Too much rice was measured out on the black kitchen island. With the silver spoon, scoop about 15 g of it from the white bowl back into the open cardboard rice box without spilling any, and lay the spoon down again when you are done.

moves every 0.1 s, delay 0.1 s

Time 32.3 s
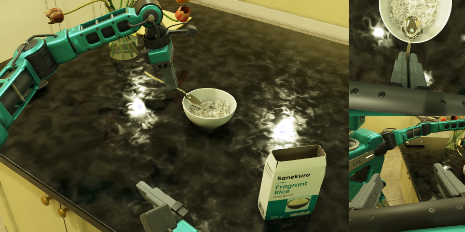C537 R481601332440524576571472564094e487645252 L499649481524597499495500400008e417618463

L504513500
L505512499
L506510500500500498500
L508508499500500497500
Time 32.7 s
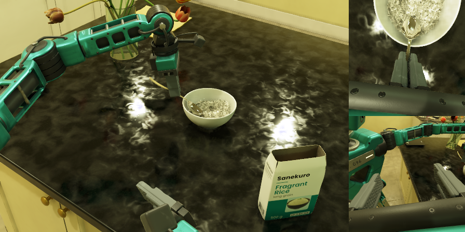C537 R481601332440524576571472564094e487645252 L500654481518598500494501400008e422618462

L509506499500500495500
L510504499500500494500
L510503500499500496500
L512502499499500498500
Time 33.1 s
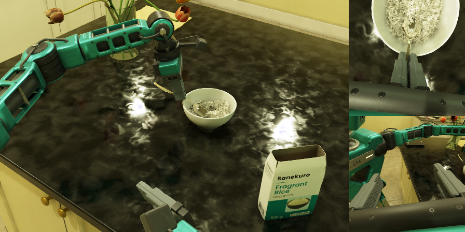C537 R481601332440524576571472564094e487645252 L505657481525597499494501400008e421619462

L513501498500500499500
L513500499501500499500
L511501500500500496500
L509503499499500492500
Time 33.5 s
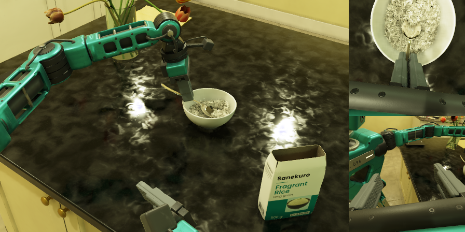C537 R481601332440524576571472564094e487645252 L510657481527596499494501400008e426619461

L506504500499500489500
L504503500499500486500
L501501500499500486500
L499498500499500486500
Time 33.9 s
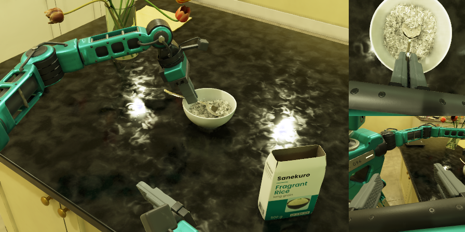C537 R481601332440524576571472564094e487645252 L513659480541591498494501400008e420622463

L499497499499500486500
L499496500498500486500
L498495500498500485500
L496494500499500484500
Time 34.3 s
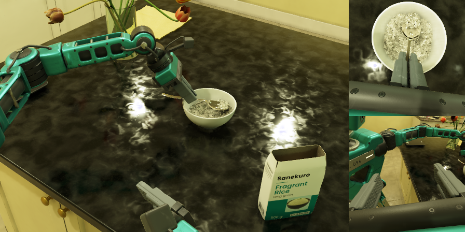C537 R481601332440524576571472564094e487645252 L512657480562579497495500400008e409625465

L494492500499500485500
L493490501499500485500
L493491501499501484500
L493491499498501484500
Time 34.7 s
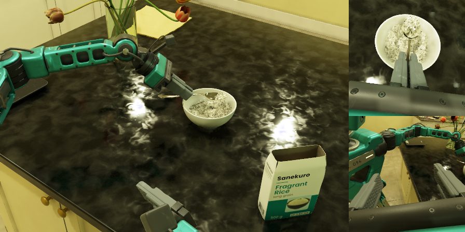C537 R481601332440524576571472564094e487645252 L510654481578562496495500400008e397626465

L497489495498501488500
L502486490499501492500
L507482482500501497500
L511479475500502500500
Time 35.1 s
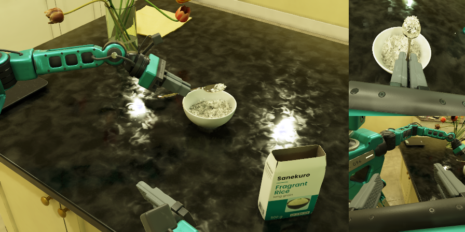C537 R481601332440524576571472564094e487645252 L509649477587549494493500400008e389627465

L515478470500503502500
L516479468500503502500
L516480467501503502500
L515481467501503502500
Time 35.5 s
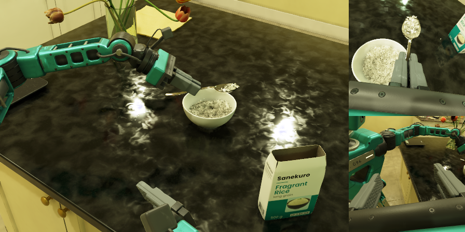C537 R481601332440524576571472564094e487645252 L516639464586551491489500401008e395626465

L515483467500503503500e523492499
L516485468500503503500e523490498
L516486468500503502500e524490497
L515488468500503502500
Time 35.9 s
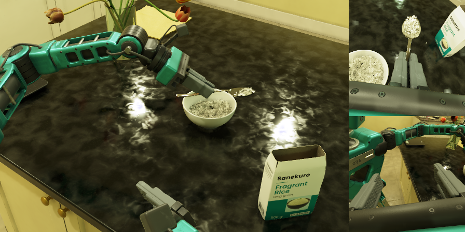C537 R481601332440524576571471564094e487644252 L523632450583554487485500401008e406623465

L515489468501503502500
L515490468501502502500
L515491467500502502500
L516492466500503502500
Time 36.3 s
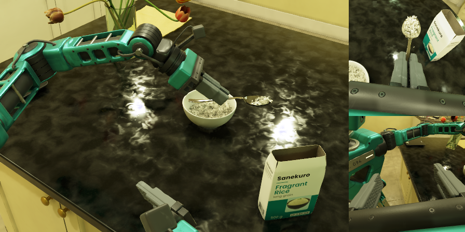C537 R481601332440524576571472564094e487645252 L530627436580557485481500402008e416619463

L517494463501504503500
L518496462501504503500
L518499462501503502500
L516502465500503502500
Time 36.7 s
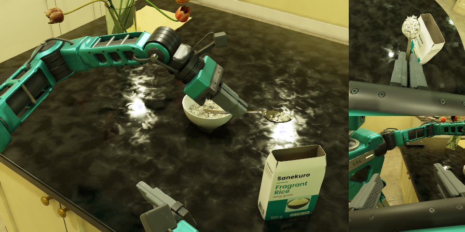C537 R481601332440524576571472564094e487645252 L537625420577561481476500403008e429615459

L512505472500503502500e520493488
L508505482
L504503491
hold
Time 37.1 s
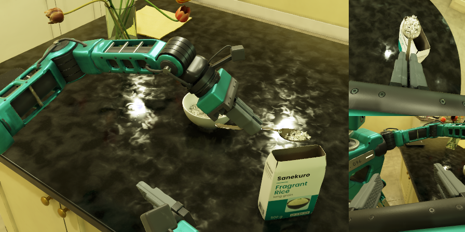C537 R481601332440524576571472564094e487645252 L542627409575563479473500404008e438613454

hold
hold
hold
hold
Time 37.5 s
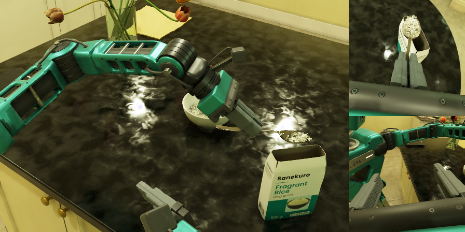C537 R481601332440524576571472564094e487645252 L542627409575563479473500404008e439613454

L500499500503500500500
L500499500507500500500
L501500499512501501500
L501500499515501501500
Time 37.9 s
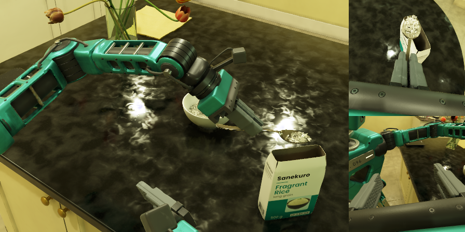C537 R481601332440524576571472564094e487645252 L543627409575564482473504404008e439612453

L501499499517501501500
L500499499518501501500
L500498499518501501500
L500498500517502501500
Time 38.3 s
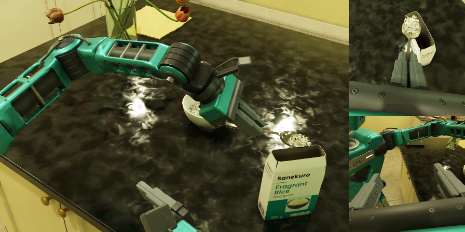C537 R481601332440524576571472564094e487645252 L543627409573568500471531409008e443608449

L501497500517503501500
L501497500517503500500
L501496498517503500500e505489491
L501496498517503501500e505488490
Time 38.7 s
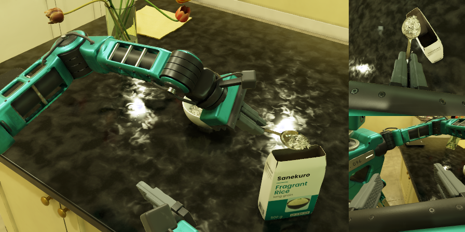C537 R481601332440524576571472564094e487645252 L543626408573567514467553422008e446604446

L501495498517504501500e506490490
L502496498517505501500e505491491
L502496498517505501500
L502495498517505501500
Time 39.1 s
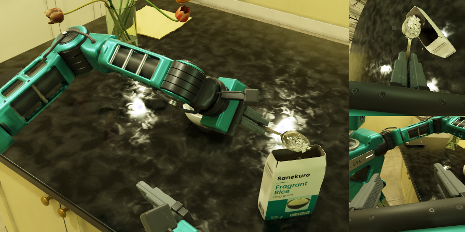C537 R481601332440524576571472564094e487645252 L544624408573564525462568438008e449600441

L501496498517505501500
L501496498516505500500
L502496498515506500500
L502497498515506501500
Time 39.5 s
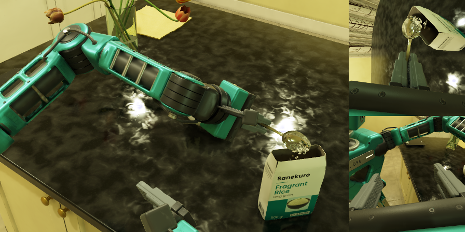C537 R481601332440524576571472564094e487645252 L544622407574557535457581460008e450597438

L501497498511504501500
L501498498507502501500
L500499499503501500500
hold
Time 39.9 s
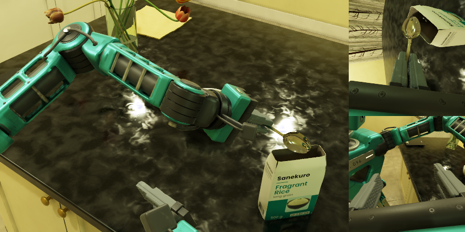C537 R481601332440524576571472564094e487645252 L545621406576552540453586478008e451595436

L500499501499500500500
L500498501497499500500
L499497501493497499500
L499496501489496499500
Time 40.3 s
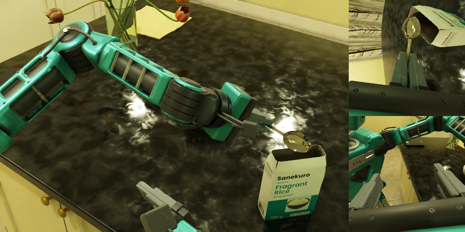C537 R481601332440524576571472564094e487645252 L545620406575553539454585475008e451595436

L498495502486495499500
L497494503485494499500
L494496507486495499500
L489498511487496499500
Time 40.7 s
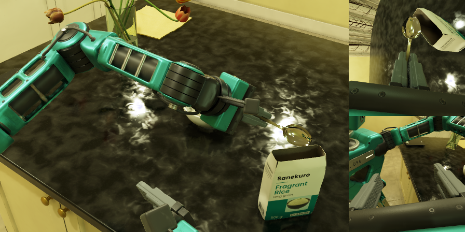C537 R481601332440524576571472564094e487645252 L544618407573559533458578454008e450596438

L482500518489496499500
L476502524491497499500
L471503529490497500500
L468504532489497500500e463512528
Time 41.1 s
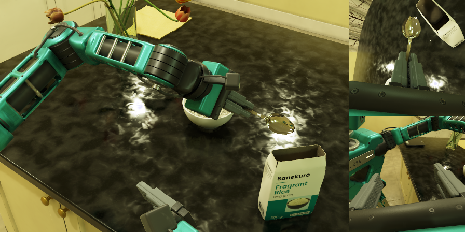C537 R481601332440524576571472564094e487645252 L535619416573563527462570440008e442599446

L466506534489497500500e460515527
L465507535488496500500e457520526
L465509536488497500500e456522522
L466510535488497499500
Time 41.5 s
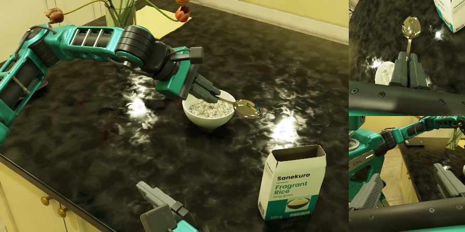C537 R481601332440524576571472564094e487645252 L522621429572566520465560428008e425606458

L467511534488497499500
L468513532489498500500
L470515531490498500500
L471516530490498500500
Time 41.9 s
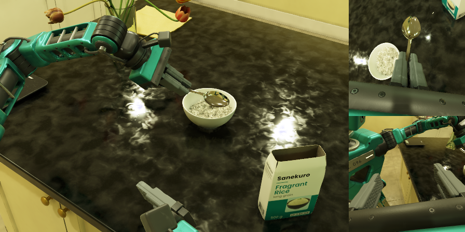C537 R481601332440524576571472564094e487645252 L507626444573568511469547417008e405618465

L471518529490498500500
L471520529490498500500
L471522529490499499500
L472524529490499499500
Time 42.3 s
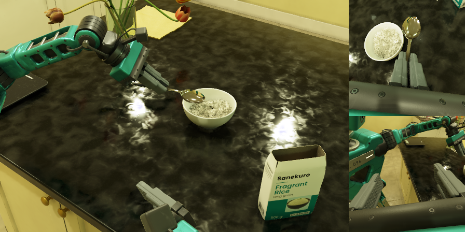C537 R481601332440524576571472564094e487645252 L492635458573568502472532409008e388628464

L473526529490499500500e472520491
L474527527490499500500e475520490
L474528526491499500500
L475529525491499500500
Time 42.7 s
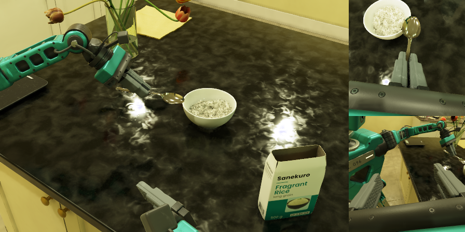C537 R481601332440524576571472564094e487645252 L480646470574567492474518405008e374637460

L477531523492499500500
L479531522493499500500
L480529520493499500500e490513492
L482527518494499500500
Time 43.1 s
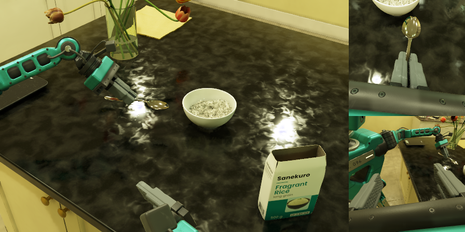C537 R481601332440524576571472564094e487645252 L470660480574565485475507403008e366642456

L487524514495500499500
L491521510497500500500
L495516505498500500500
L498513501
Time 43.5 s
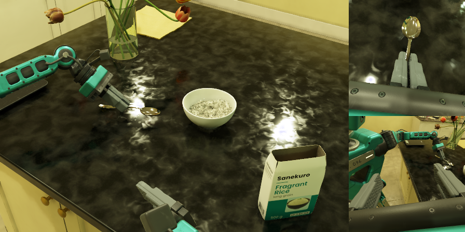C537 R481601332440524576571472564094e487645252 L465670486575564481475500403008e364645454

L499509500
L500506500
hold
L500500500
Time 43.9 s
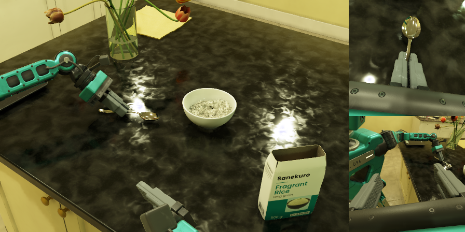C537 R481601332440524576571472564094e487645252 L464673486575563481475500403008e364646453

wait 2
L500500500500500500525
L500499500
L500495500
L500489500500500500524
L499481499e501499501
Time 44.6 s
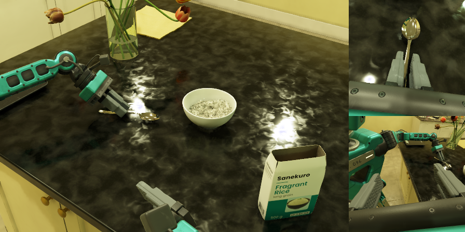C537 R481601332440524576571472564094e487645252 L464672486575563481475500403020e364646454

L498475496500500500521
L495471491
L492469485500500500525
L489468482e493502495
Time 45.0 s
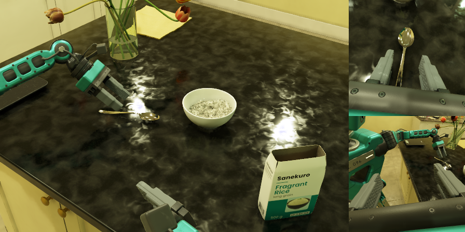C537 R481601332440524576571472564094e487645252 L463662484575563481475500403050e363645454

L488468480500500500528e495503496
L488468480e496502497
L489470481500501500517
L492477485
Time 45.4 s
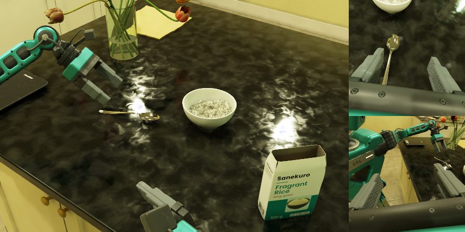C537 R481601332440524576571472564094e487645252 L458648476575564481476500403086e360646452

L494486490
L497493496499500500500
hold
hold
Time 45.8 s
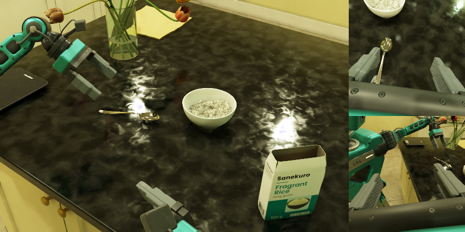C537 R481601332440524576571472564094e487645252 L455641471575563481475500403094e360645451

hold
hold
hold
hold
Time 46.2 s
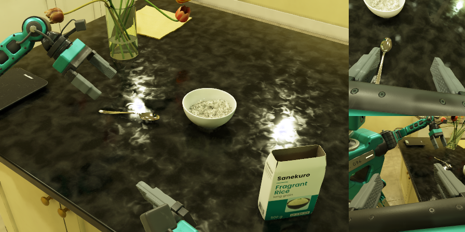C537 R481601332440524576571472564094e487645252 L455641471575563481475500403094e360645451

hold
hold
hold
hold
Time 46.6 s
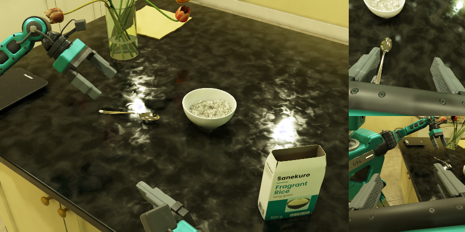C537 R481601332440524576571472564094e487645252 L456641471575563481475500403094e360645451

done
